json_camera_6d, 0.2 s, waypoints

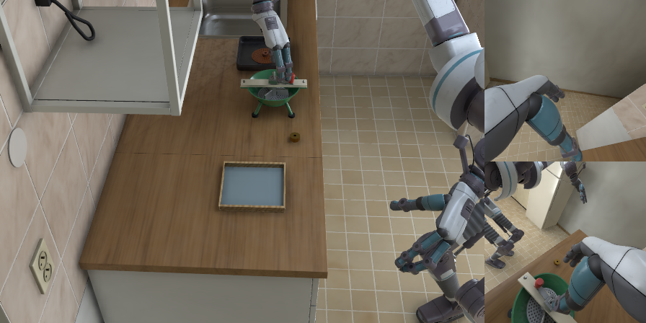R 110 -290 1834, 7 72 69, 24 66 -72, 88, tips 22 6 153, 34 115 154, 9 115 154. L 339 154 1284, -78 35 52, 5 -79 61, 119, tips 21 14 152, 30 -130 154, 6 -130 154. Base. Camera 1216, -3 -73 -68
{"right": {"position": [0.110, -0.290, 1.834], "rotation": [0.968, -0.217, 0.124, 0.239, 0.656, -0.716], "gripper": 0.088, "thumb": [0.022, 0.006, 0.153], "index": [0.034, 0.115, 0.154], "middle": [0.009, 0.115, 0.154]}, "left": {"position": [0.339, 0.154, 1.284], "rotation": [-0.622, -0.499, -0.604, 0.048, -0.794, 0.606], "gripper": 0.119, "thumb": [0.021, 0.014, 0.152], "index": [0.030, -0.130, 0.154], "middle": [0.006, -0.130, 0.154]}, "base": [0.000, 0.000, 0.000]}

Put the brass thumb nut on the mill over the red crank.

{"right": {"position": [0.123, -0.267, 1.810], "rotation": [0.873, -0.381, 0.303, 0.482, 0.587, -0.651], "gripper": 0.069, "thumb": [0.022, 0.017, 0.153], "index": [0.034, 0.105, 0.154], "middle": [0.009, 0.104, 0.154]}, "left": {"position": [0.339, 0.154, 1.284], "rotation": [-0.621, -0.499, -0.605, 0.049, -0.795, 0.605], "gripper": 0.119, "thumb": [0.021, 0.013, 0.152], "index": [0.030, -0.130, 0.154], "middle": [0.006, -0.130, 0.154]}, "base": [0.000, 0.000, 0.000]}
